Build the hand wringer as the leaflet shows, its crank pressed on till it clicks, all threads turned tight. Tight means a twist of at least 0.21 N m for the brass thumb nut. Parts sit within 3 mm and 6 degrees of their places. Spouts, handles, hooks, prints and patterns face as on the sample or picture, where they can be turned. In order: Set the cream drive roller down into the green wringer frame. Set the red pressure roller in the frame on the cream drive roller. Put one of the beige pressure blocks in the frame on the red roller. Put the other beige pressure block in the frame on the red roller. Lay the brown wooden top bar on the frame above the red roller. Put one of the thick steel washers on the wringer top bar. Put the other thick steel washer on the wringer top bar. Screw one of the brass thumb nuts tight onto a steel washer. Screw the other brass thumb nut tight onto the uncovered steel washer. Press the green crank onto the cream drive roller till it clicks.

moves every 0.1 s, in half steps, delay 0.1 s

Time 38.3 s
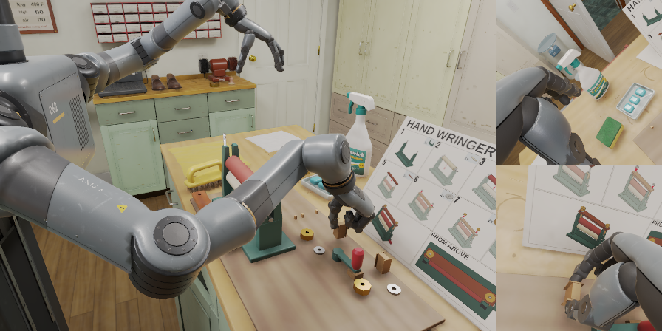C524 R551610408477595521597524499008t516530623i525564624m506544568r487541559e473567334 L508533489501600500402501482096t517513622i529394623m506393625r482393621e414526528

R457422533502466501500t503512497m500500497r500501498
R446422542502458501500
R442420546502456501500m500501498r500501499
R442420546502454501500
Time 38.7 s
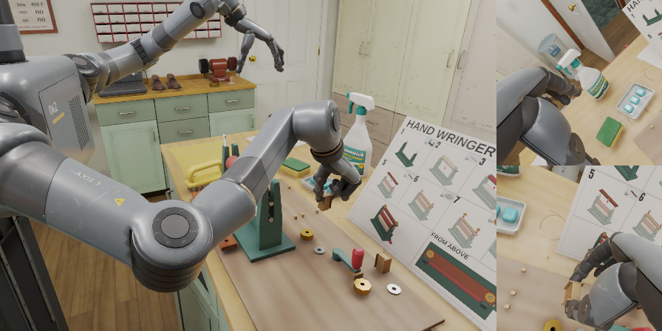C524 R542595415473595516595523523008t516530623i525564624m506544565r487542557e475564333 L508533489501600500402501482096t517513622i529394623m506393625r482393621e414526528

R441424548502452501500e517466510
R436430550502450501500
R431438555502448501500
R428450557501444503500
